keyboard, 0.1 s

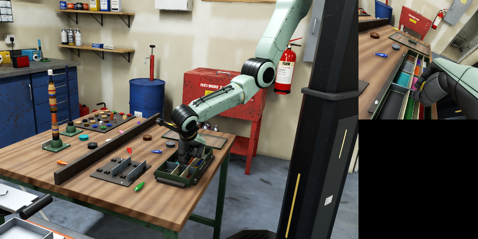R 50 511 1018, -14 99 9, 54 0 84, 5, tips 20 38 149, 21 71 152, 8 53 80, -13 51 70. Base. Camera 562, 2 32 95, 100 -5 0

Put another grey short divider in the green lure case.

> a9 r14 s2 q4 z3 thumb 0 1 0 index 1 -4 0 middle 0 0 2 ring 0 -1 4
